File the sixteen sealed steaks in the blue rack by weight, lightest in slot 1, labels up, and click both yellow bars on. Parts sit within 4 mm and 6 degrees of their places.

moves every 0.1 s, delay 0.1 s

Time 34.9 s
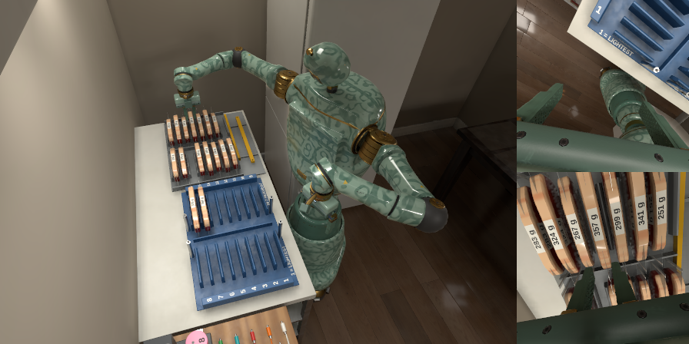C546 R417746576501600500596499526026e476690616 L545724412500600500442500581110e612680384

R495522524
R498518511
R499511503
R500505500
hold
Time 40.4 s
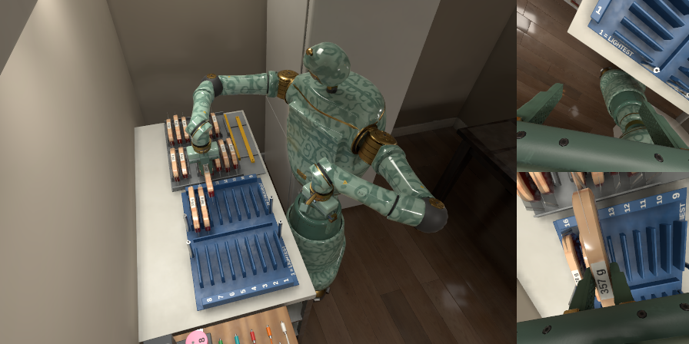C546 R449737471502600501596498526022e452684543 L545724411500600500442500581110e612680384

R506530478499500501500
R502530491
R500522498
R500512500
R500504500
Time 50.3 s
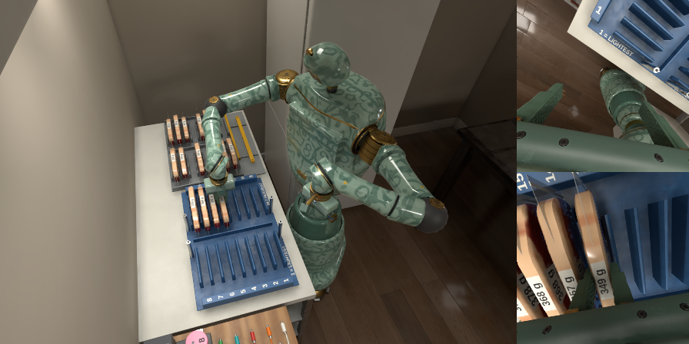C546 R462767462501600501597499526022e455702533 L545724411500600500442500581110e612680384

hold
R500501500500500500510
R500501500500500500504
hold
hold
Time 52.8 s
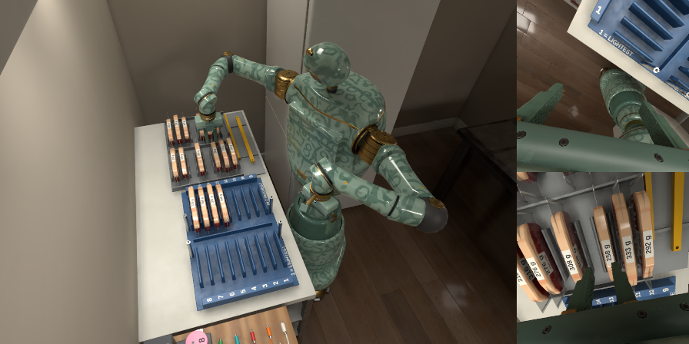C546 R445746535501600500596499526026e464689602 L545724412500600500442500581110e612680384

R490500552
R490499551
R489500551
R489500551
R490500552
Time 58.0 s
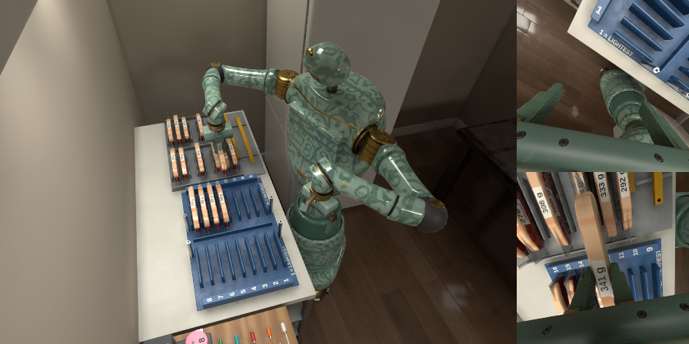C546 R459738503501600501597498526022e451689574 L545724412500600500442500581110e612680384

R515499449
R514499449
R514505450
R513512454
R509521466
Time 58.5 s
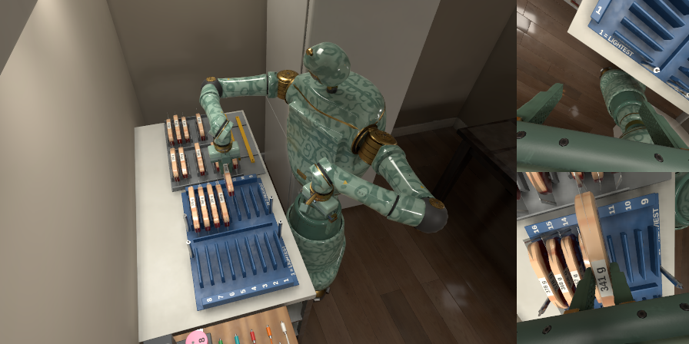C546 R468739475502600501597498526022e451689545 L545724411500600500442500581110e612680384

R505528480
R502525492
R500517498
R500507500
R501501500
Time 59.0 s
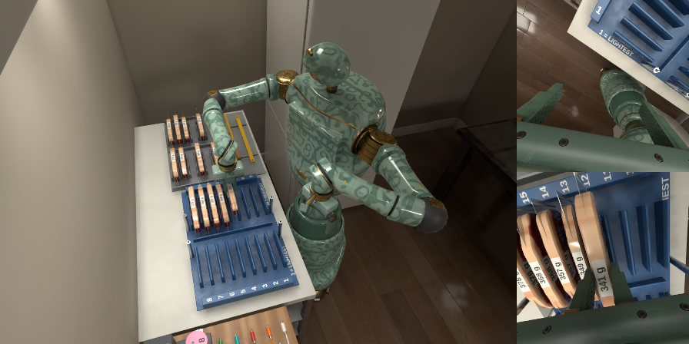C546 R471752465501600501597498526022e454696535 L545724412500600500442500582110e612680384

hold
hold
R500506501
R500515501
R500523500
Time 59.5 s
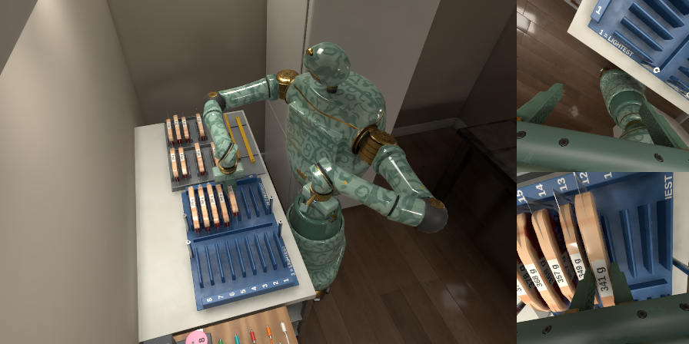C546 R471755465501600501597498526022e454697535 L545724411500600500442500581110e612680384

R500525500
R501519501
R501511501
R500504500
R500500500
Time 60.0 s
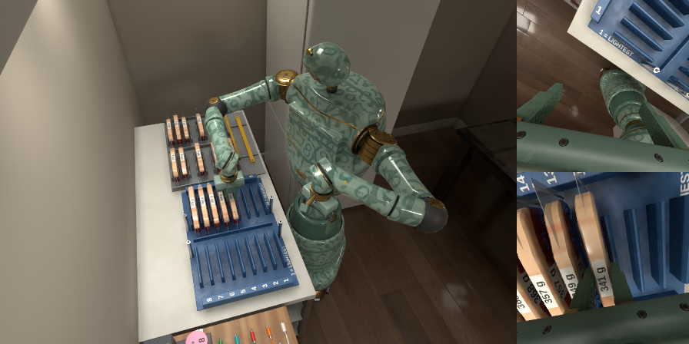C546 R471765465501600501597498526022e455704535 L545724411500600500442500581110e612680384

hold
hold
R501501501500500501510
R501501501500500501504
R500500500500500500500
R500499500
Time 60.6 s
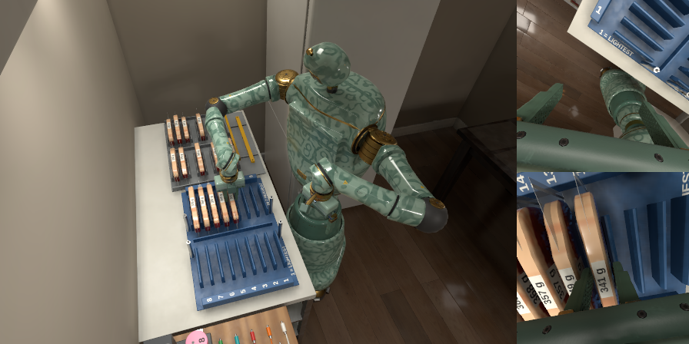C546 R471766465500600501597499526026e455704535 L545724412500600500442500581110e612680384

R501495500
R501488501
R500478502e498491502
R499467504
R498465513
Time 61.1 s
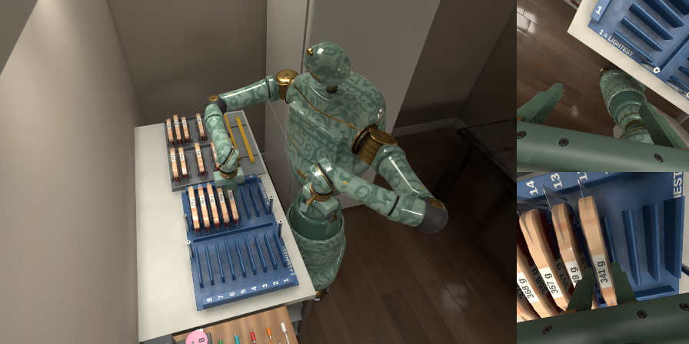C546 R471759465501600501597499526026e454701535 L545724411500600500442500582110e612680384

R496470527
R494481539
R492490547
R492496550
R492499550
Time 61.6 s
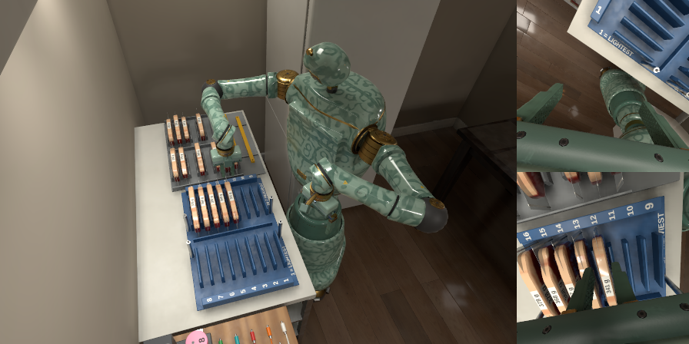C546 R467747484500600500597500526026e450694551 L545724412500600500442500582110e612680384

R492500551
R492500551
R492500551
R492500551
R492501551
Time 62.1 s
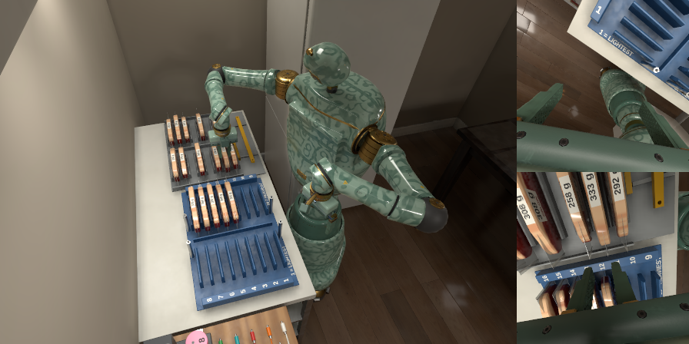C546 R462747511501600500597500526026e453692580 L545724412500600500442500581110e612680384

R492505550
R493512545
R495520535
R497522523
R498517510500499500500
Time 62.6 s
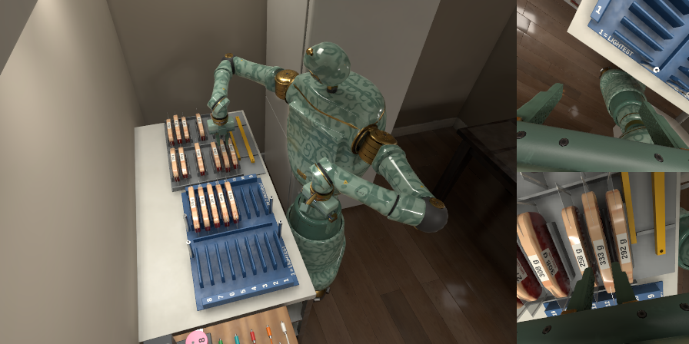C546 R458753535501600500597499526026e465692605 L545724412500600500442500581110e612680384

R500510503
R500504501
R500501500
hold
hold
R500505500
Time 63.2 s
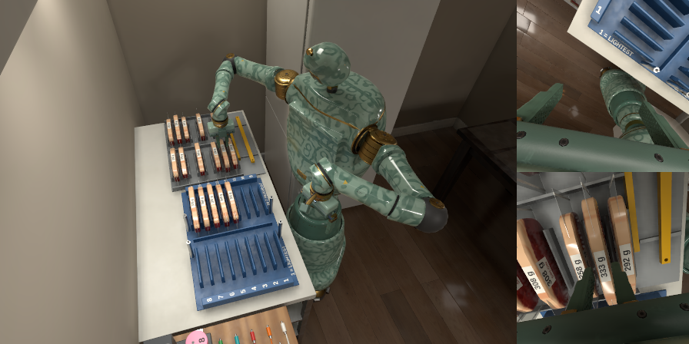C546 R458757536501600500596499527026e467694607 L545724412500600500442500581110e612680384

R500511500500501500500
R501517500
R500519500
R500516501
R501510501
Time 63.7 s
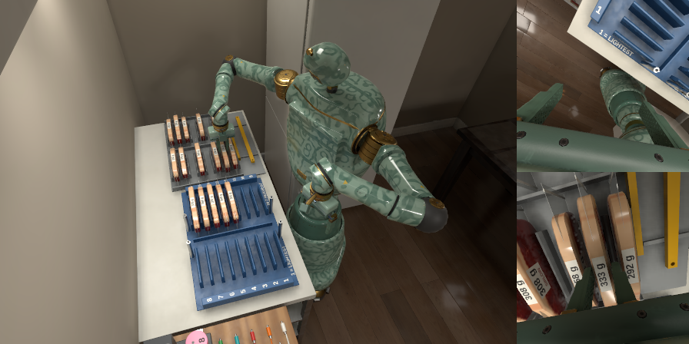C546 R458764536501600500597499526026e466695606 L545724412500600500442500582110e612680384

R501504500
hold
hold
R500500500500500500492
hold
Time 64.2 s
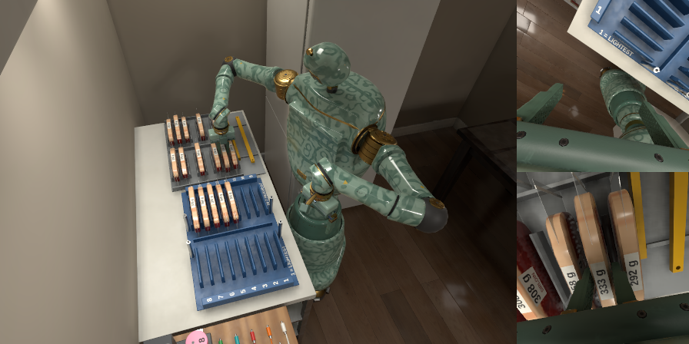C546 R458767536501600500597499526026e466696606 L545724412500600500442500581110e612680384

hold
hold
R500495500
R500487501500500500495
R501473500
R501458500
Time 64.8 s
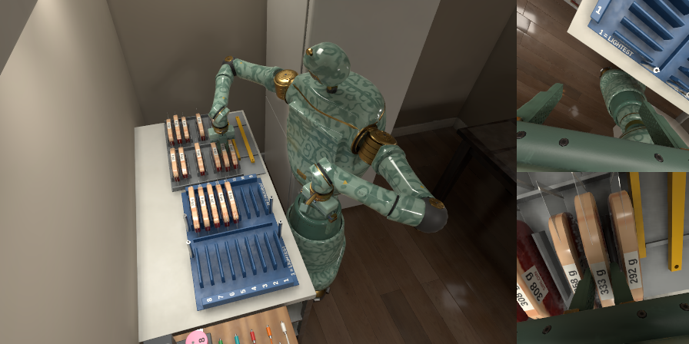C546 R457765536501600500597499526022e467696606 L545724412500600500442500581110e612680384

R502454494
R505460485
R509469472
R513481459
R515491451
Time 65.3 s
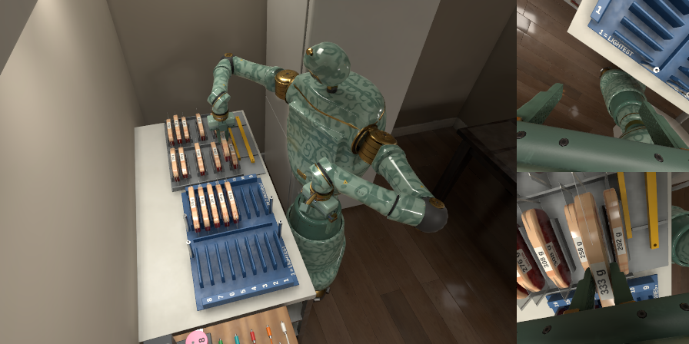C546 R460744530501600500597499526022e463691601 L545724412500600500442500581110e612680384

R516496448
R516498448
R515499449
R516500449
R516500449
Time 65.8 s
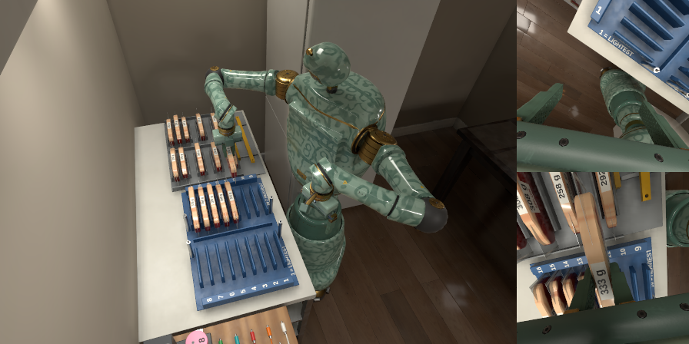C546 R469742502501600501597499526022e451692571 L545724412500600500442501582110e612680384

R515500449
R515502449
R514509453
R512519462
R508522475
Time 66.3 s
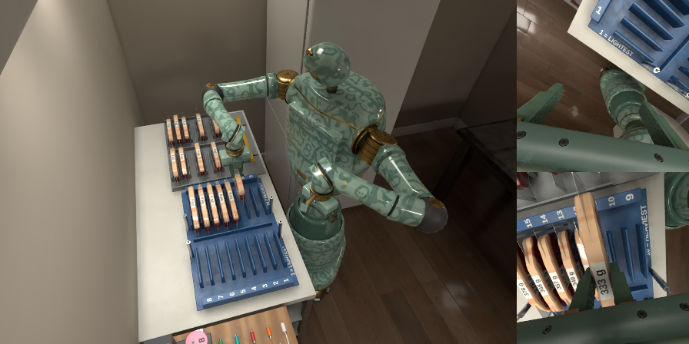C546 R478744474501600501597499526022e452694541 L545724411500600500442500581110e612680384

R503518488
R501512497
hold
hold
R500499500
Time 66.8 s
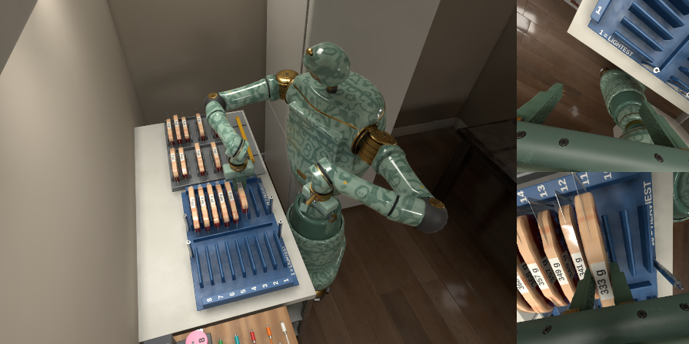C546 R480753467501600500597499526022e454699535 L545724412500600500442500582110e612680384

hold
R500504500
R500512500
R501520501
R501527501
R500526500
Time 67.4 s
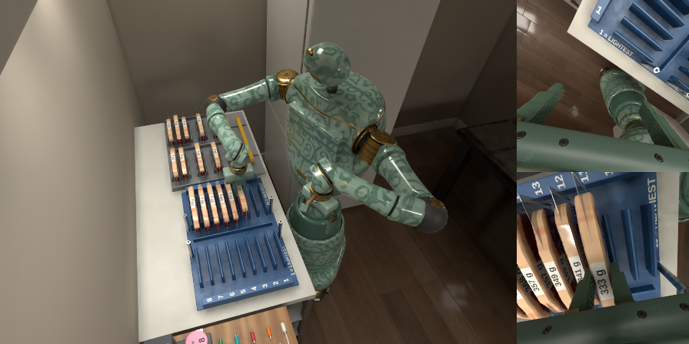C546 R480758467501600501596499526022e454702535 L545724411500600500442500581110e612680384

R500517500
R500508500
R501503501
hold
hold
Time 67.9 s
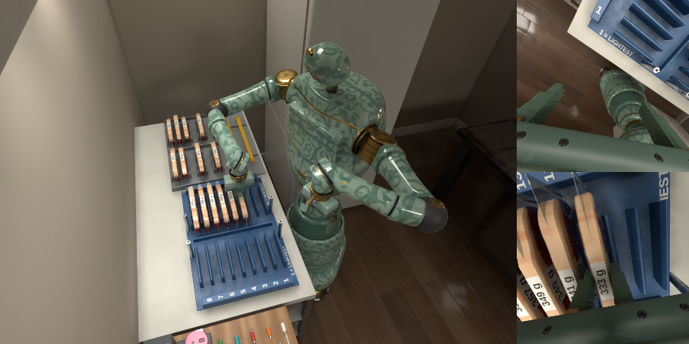C546 R480767467501600500597499526022e455707535 L545724411500600500442500581110e612680384

hold
R500499500
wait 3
R500500500500500500510
R500500501500500500504
hold
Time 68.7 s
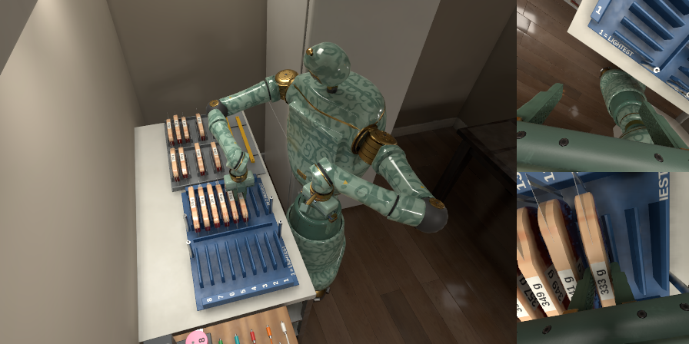C546 R480767467501600500597499526032e455707535 L545724412500600500442500582110e612680384

hold
R501496500
R501490500
R500480501
R499467502
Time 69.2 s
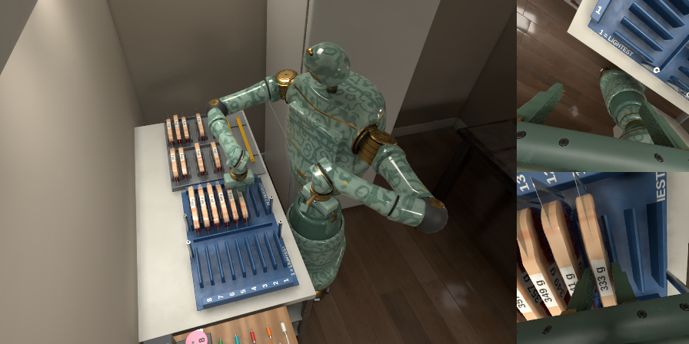C546 R480764467501600501597499526026e455706535 L545724411500600500442500581110e612680384

R495462508
R487467519
R479476530
R474487538
R472495541
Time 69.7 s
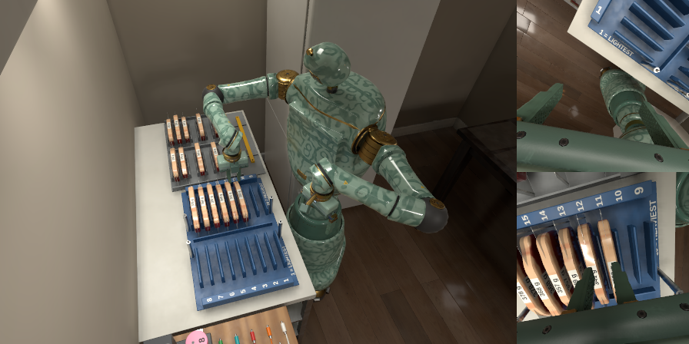C546 R473748477501600500597499526026e451695544 L545724411500600500442500581110e612680384

R471498542
R471499542
R471500542
R470500542
R470500543
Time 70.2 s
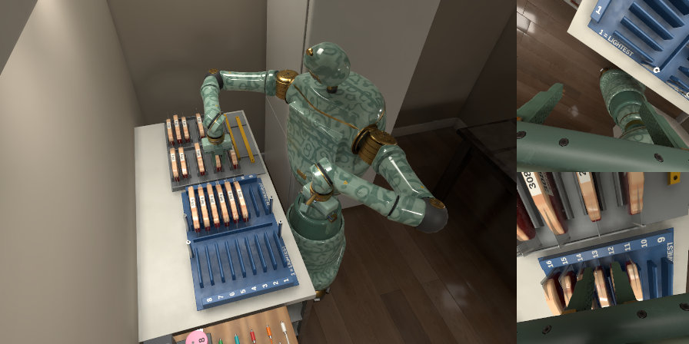C546 R456747500501600500596499526026e451692570 L545724411500600500442500581110e612680384

R471500542
R471499542
R471499542
R471499542
R471499542
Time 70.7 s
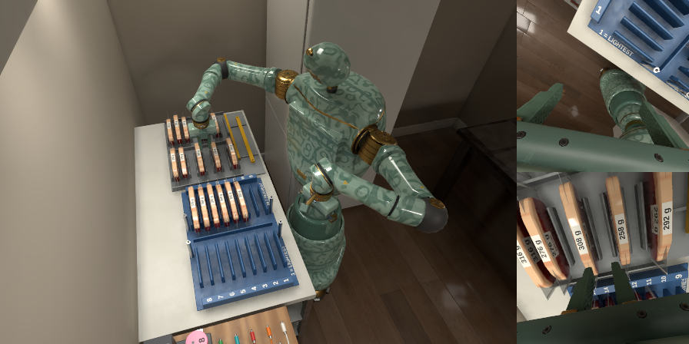C546 R439747523501600500596499526026e457691591 L545724412500600500442500581110e612680384

R470499543
R471500542
R471500542
R470499542
R471499542
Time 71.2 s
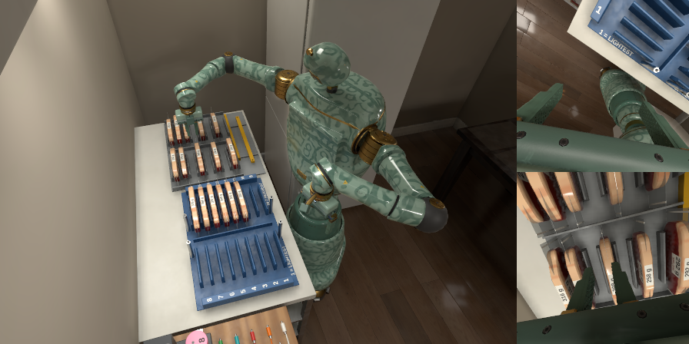C546 R422747546501600500596499526026e464690604 L545724412500600500442500581110e612680384

R471499542
R470500542
R470501541
R471503541
R473508538
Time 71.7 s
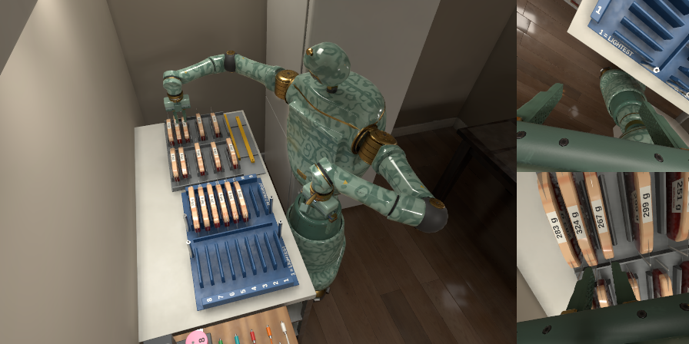C546 R405747570501600500597499526026e467690607 L545724412500600500442500581110e612680384

R477517531
R484523522
R491520510
R497513502
hold
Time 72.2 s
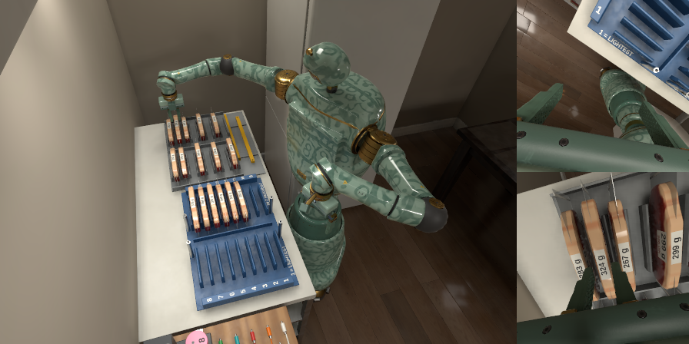C546 R395757582501600500597499526026e464693603 L545724412500600500442500581110e612680384

hold
hold
R500506500
R500512500
R500518500
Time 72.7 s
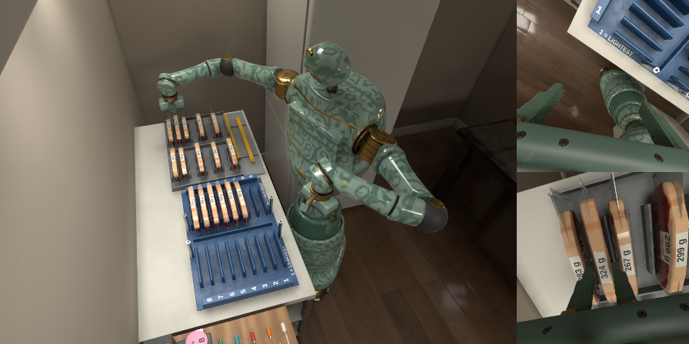C546 R395759582501600500597499526026e464693603 L545724412500600500442500582110e612680384

R501520500
R501516500
R500510500
hold
hold
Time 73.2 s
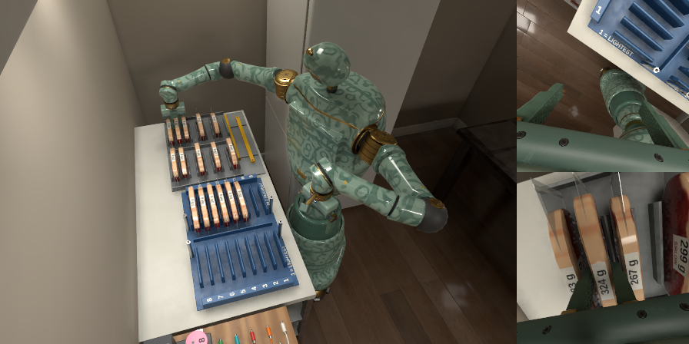C546 R396767582501600500597499526026e463696601 L545724412500600500442500582110e612680384

R501499500500500500492
hold
R500500500
hold
R500498500500500500495
R500492500
R500481500
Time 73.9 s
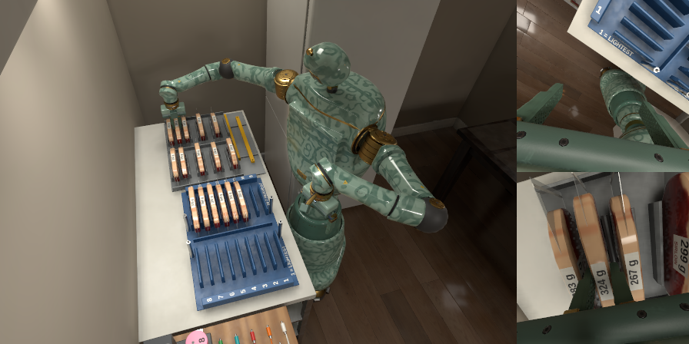C546 R396767582501600500597499526022e463696601 L545724412500600500442500581110e612680384

R501465500
R502453500
R504451496
R508456490
R518467479
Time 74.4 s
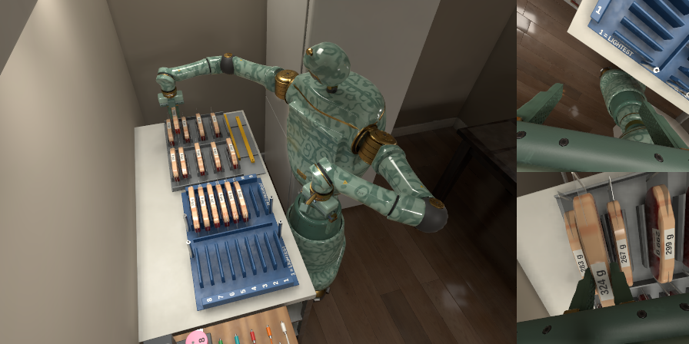C546 R396749581501600500597499526022e464691604 L545724412500600500442500581110e612680384

R527478467
R532488461
R534495458
R534498458
R534499458
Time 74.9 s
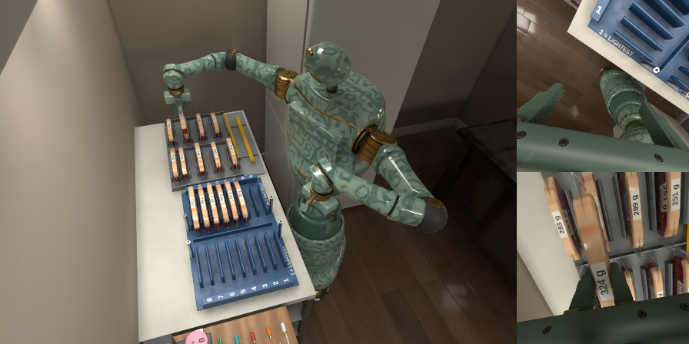C546 R410739564500600501597500526022e467689608 L545724412500600500442500581110e612680384

R535499458
R535499458e493497492
R535499458e490496487
R534498457
R534499457
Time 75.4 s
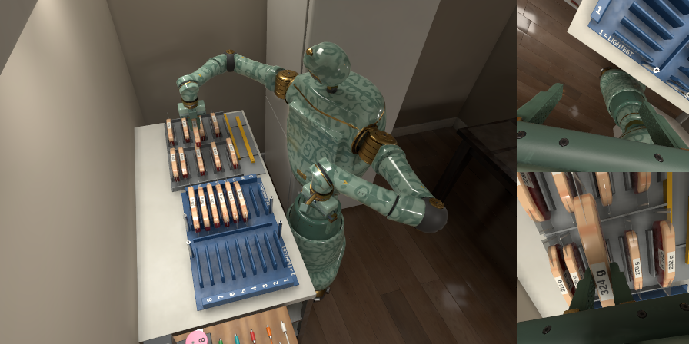C546 R429739542501600501597499526022e465688604 L545724412500600500442500581110e612680384

R534499458
R535499458
R535499457
R534499457
R534499458
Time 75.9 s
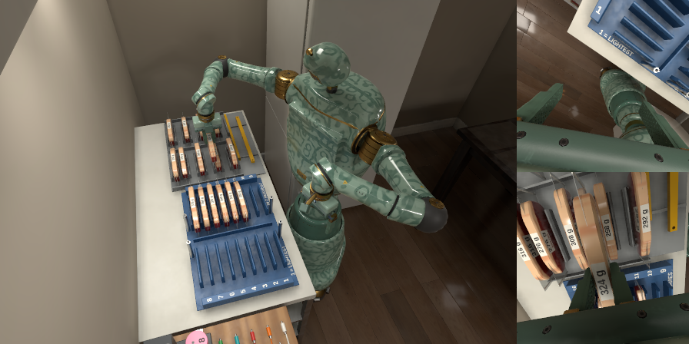C546 R448739519501600501597499526022e457689590 L545724412500600500442500581110e612680384

R535499457
R535499457
R535499458
R534499458
R534499458
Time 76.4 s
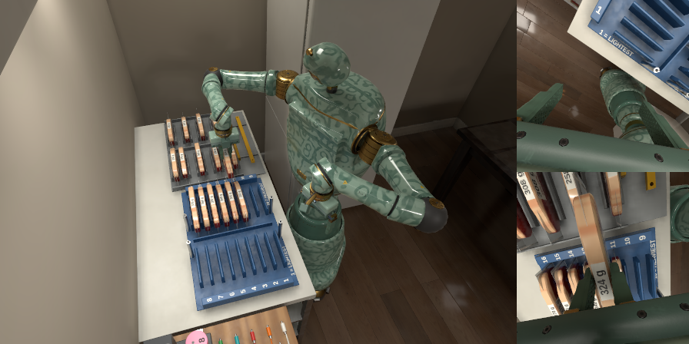C546 R467739496501600501597499526022e450690566 L545724411500600500442500581110e612680384

R534500458
R534505459
R532512462
R524521472
R514528484
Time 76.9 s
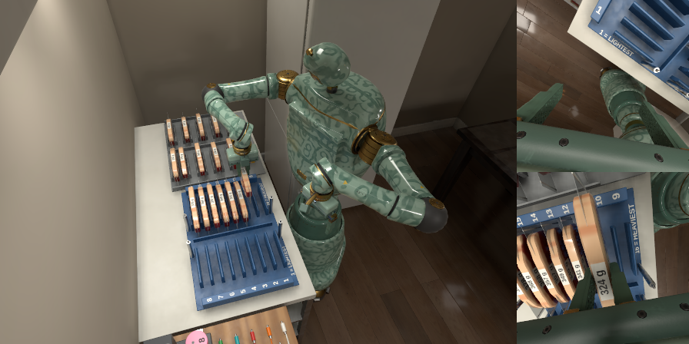C546 R486742474501600501597499526022e453692538 L545724411500600500442500581110e612680384

R506525493
R502517498
R501508500
hold
hold
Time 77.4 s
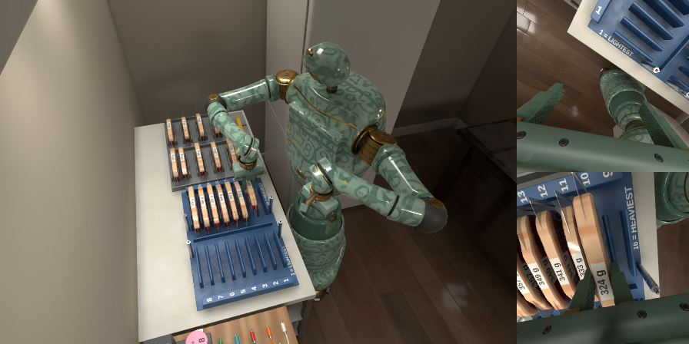C546 R489753470501600501597499526022e454699533 L545724411500600500442500582110e612680384

R501508500
R501518500
R500525500
R500528501
R501522501
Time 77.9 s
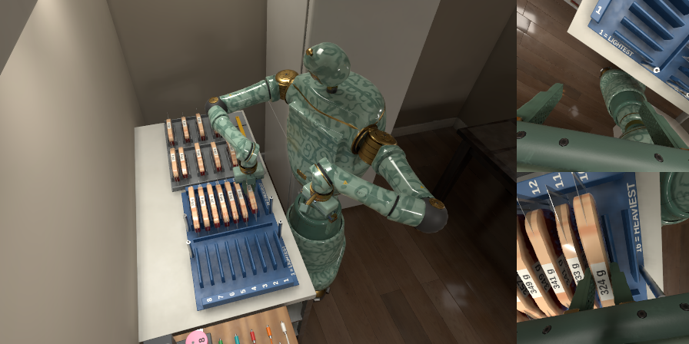C546 R489760470501600501597499526022e455704533 L545724411500600500442500581110e612680384

R501513501
R501505501
hold
hold
R500500500500500500510
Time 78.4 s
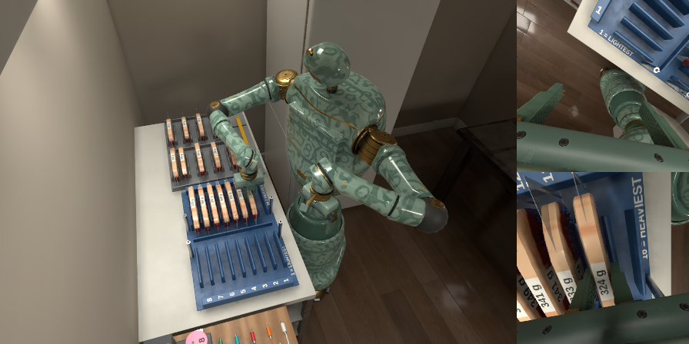C546 R490767470501600501597499526022e456708534 L546724411500600500442500581110e612680384

R500500500500500500504
R500499500
R500491500
R500481501
R499469502
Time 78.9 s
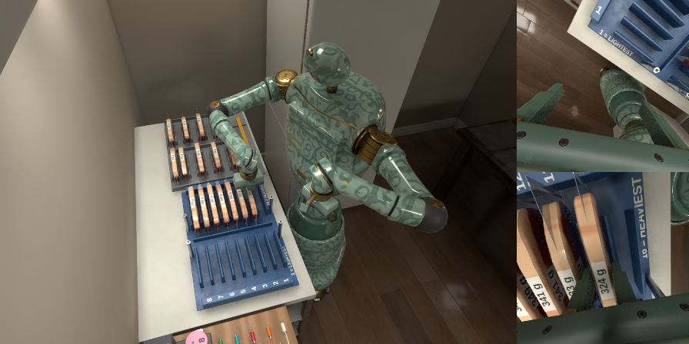C546 R489766470501600501597499526026e456707534 L545724411500600500442500581110e612680384

R495459504e496478503
R484463511
R471473518
R461484524
R457494527
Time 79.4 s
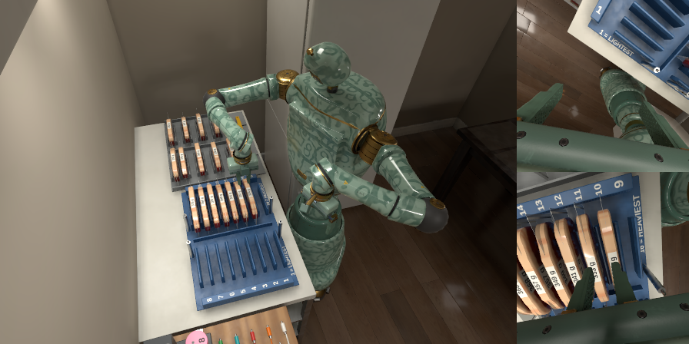C546 R482748474501600500597499526026e452696540 L546724411500600500442500581110e612680384

R455498529
R455499529
R454499529
R454499528
R455500528
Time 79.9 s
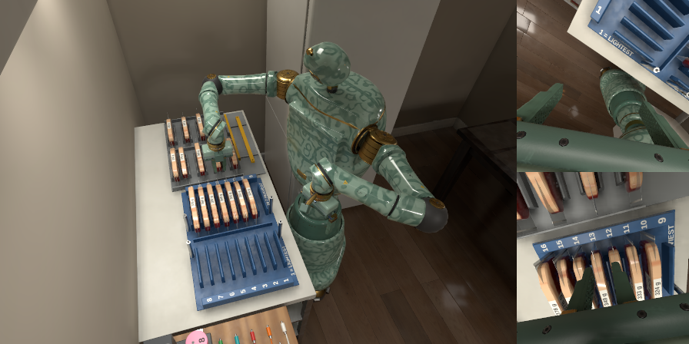C546 R457747489501600500596499526026e450692561 L545724412500600500442500581110e612680384

R456500528
R455499529
R455499528
R454500528
R454500528
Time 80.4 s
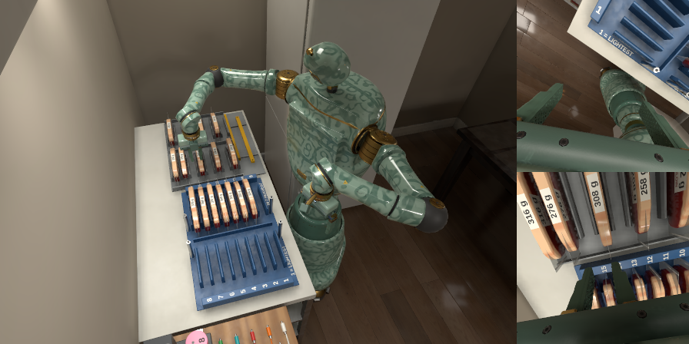C546 R431747504502600500596498526026e451690573 L545724412500600500442500581110e612680384

R455502528
R456506527
R463515522
R473524516
R485523509
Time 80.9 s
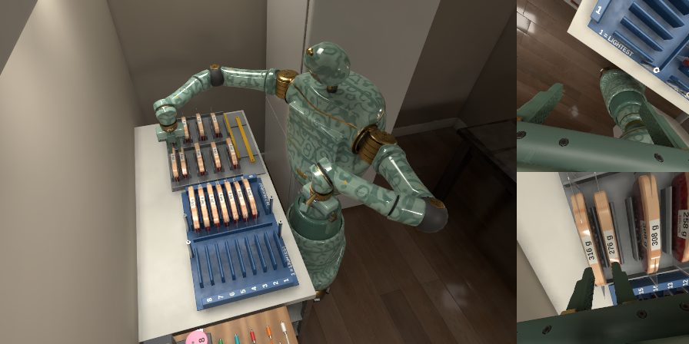C546 R407750518502600500596498526026e452690574 L545724412500600500442500581110e612680384

R495517502
R500509500
hold
hold
hold
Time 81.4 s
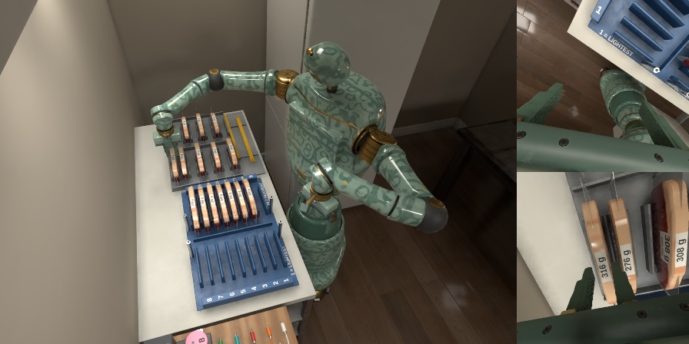C546 R402758521501600500597499526026e451694573 L545724411500600500442500581110e612680384

hold
R501505500
R501511500
R500517500
R500520500
R500516500
